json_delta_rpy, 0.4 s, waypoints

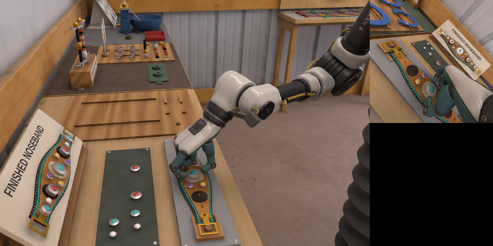R 395 -355 18, 3 0 -100, 99 -9 3, 25, tips 15 19 107, 17 72 108, 7 44 64, -10 42 57, -22 41 51. Base. Camera 749 207 498, -45 -77 -46, -86 51 0

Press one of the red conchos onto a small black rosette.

{"arm": {"position": {"x": 0.1, "y": -0.2, "z": 8.8}, "rotation": {"roll": -0.1, "pitch": 0.0, "yaw": 0.0}, "thumb": {"thumb_x": 1.1, "thumb_y": 0.7, "thumb_z": 0.0}, "index": {"index_x": -0.2, "index_y": 2.0, "index_z": -0.1}, "middle": {"middle_x": 0.0, "middle_y": -0.8, "middle_z": 8.8}, "ring": {"ring_x": 0.0, "ring_y": -1.6, "ring_z": 5.0}, "little": {"little_x": 0.8, "little_y": -1.2, "little_z": 5.8}}}
